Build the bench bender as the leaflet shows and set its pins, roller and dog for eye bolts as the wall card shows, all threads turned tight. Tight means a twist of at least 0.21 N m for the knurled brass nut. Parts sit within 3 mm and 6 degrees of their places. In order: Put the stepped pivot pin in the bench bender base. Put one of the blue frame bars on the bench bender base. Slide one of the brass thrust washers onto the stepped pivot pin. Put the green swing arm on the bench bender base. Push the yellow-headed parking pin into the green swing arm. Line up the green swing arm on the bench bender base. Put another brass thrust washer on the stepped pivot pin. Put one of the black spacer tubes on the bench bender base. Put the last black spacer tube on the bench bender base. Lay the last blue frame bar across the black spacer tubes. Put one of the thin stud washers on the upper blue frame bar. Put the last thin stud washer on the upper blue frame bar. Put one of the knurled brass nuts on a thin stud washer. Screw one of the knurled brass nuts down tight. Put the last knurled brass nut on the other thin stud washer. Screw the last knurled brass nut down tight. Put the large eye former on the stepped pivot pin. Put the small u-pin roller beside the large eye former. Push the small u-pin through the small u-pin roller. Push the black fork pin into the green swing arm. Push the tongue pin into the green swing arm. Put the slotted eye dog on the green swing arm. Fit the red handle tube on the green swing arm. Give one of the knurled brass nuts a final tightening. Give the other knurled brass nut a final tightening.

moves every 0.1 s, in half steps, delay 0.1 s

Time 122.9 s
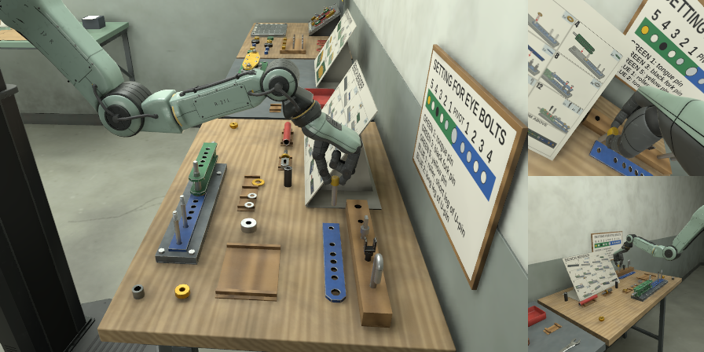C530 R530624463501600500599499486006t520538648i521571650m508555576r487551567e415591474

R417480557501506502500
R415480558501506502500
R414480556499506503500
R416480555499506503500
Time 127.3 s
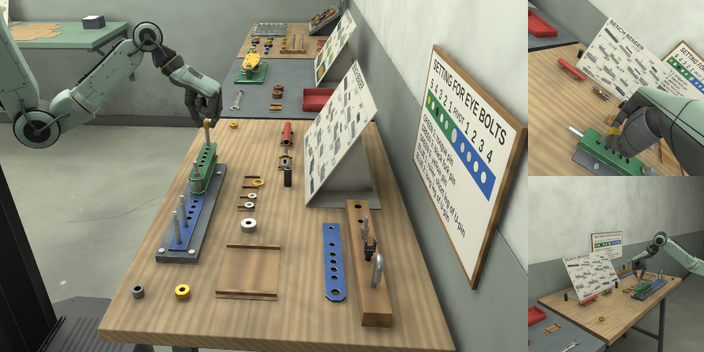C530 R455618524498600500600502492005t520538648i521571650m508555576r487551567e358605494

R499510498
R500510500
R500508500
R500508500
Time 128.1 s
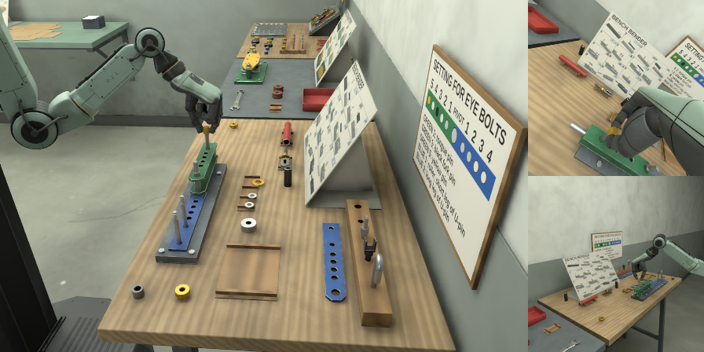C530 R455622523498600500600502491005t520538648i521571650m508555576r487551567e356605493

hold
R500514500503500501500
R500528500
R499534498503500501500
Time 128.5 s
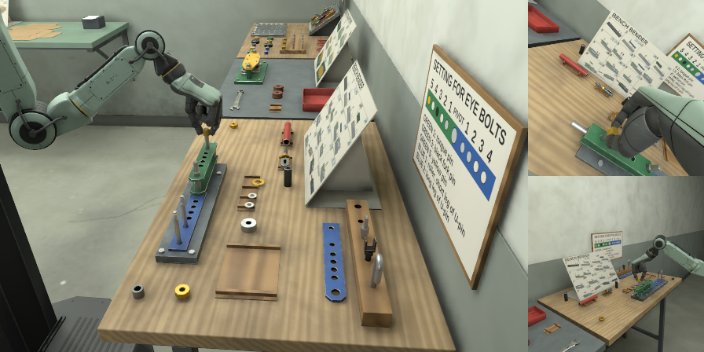C530 R455625523497600501600503491005t520538648i521571650m508555576r487551567e355605493

R500536500
R500532500
R498524501
R498518501
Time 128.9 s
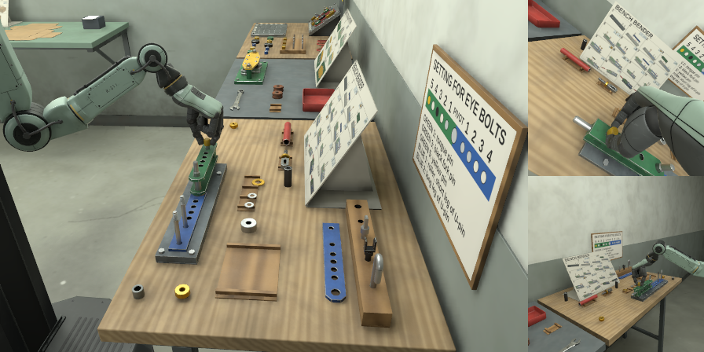C530 R455631523497600502600504491005t520538648i521571650m508555576r487551567e353606492

R498516501t500508498i501492498
R499514498t500503499i500497499
Rt500499500i500501500
hold
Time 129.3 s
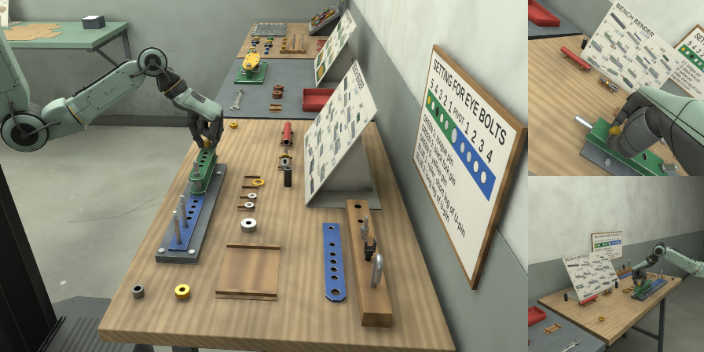C530 R455633523497600502600503491007t520537648i521571650m508555576r487551567e351606491

Rt501500500i500502500
Rt500499500
Rt500498500i499505501
Rt500494500i499510501m500498503r500499503
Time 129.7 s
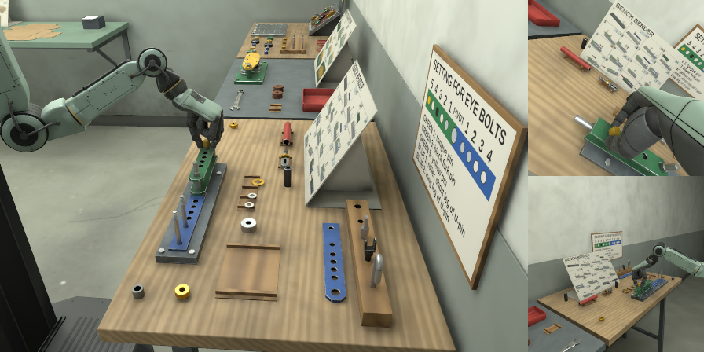C530 R455633523497600502600503491008t520535648i522571649m508555576r487551567e351606491

Rt499494500i498512501m500499504r500498507
Rt499497500i498513501m500499509r500498509
Rt499501500m500500506r500498508
Ri500499500m500500503r500499505
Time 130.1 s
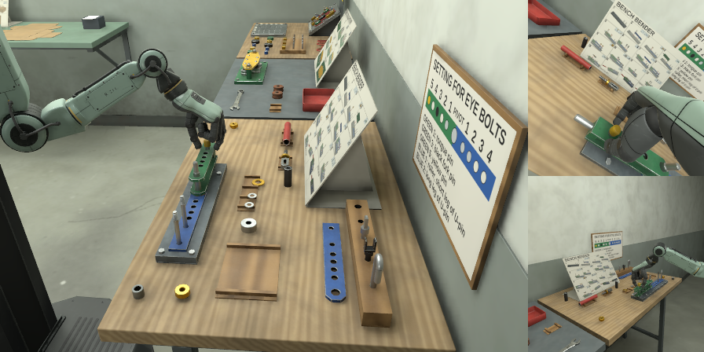C530 R455634523497600502600503491019t519531649i520584650m508553584r487549576e351606491

Rm500500503r500500503
Ri500496500
Ri500498500r500500501
Rm499500503
hold
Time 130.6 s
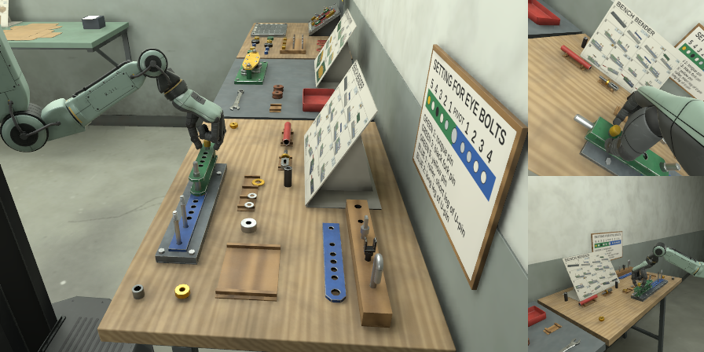C530 R455634523497600502600503491016t519532649i520581650m508553586r487548579e351606491

R500498500
R500492500m500500502
R500486500
R500490500
hold
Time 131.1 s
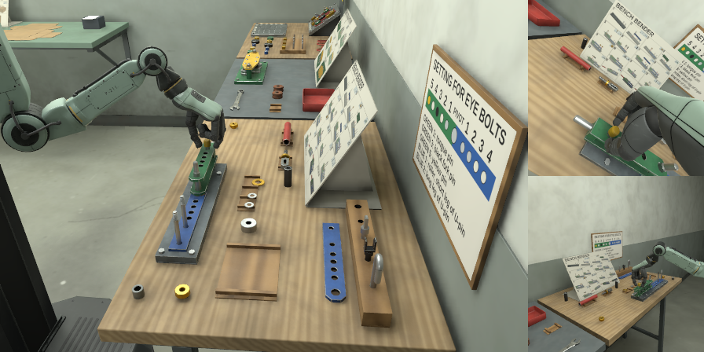C530 R455632523497600502600503491016t519532649i520581650m508552589r487548580e352606492

hold
Rt500503500i500495500
Rt500504500i501493500
Rt500504500i501493500
Rt500504500i501493500
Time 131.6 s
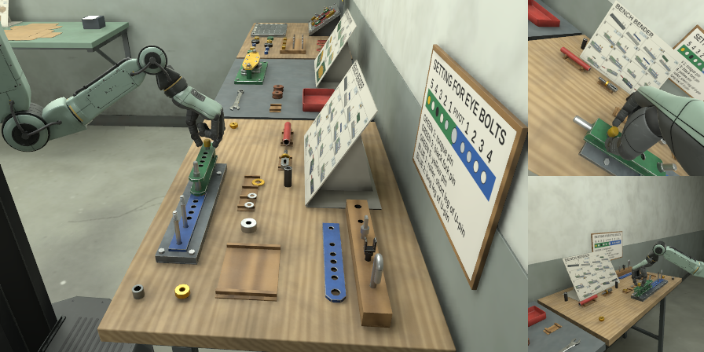C530 R455632523497600502600503491011t519534649i520577651m508552590r487548580e352606492

Rt500504500i501494500
Rt500504500i501493500
Rt500502499i500496498m500500499
Rt501507498i501492497m500500497r500500497
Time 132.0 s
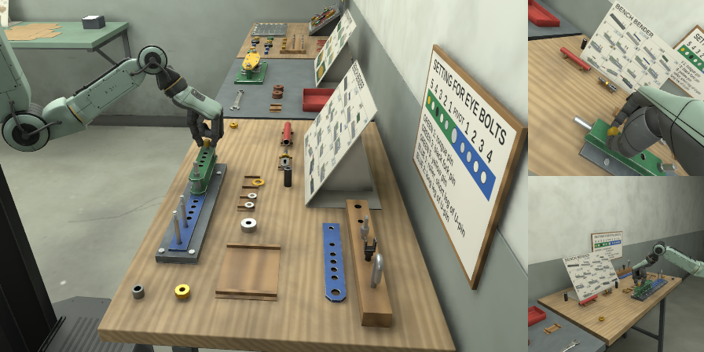C530 R455632523497600502600503491006t519537649i521571651m508552590r487548580e352606492

Rt501511496i502489495m500500496r500500496
Rt501512497m500500496
Rt501512497i502489497m500500496r500500496
Rm500500496
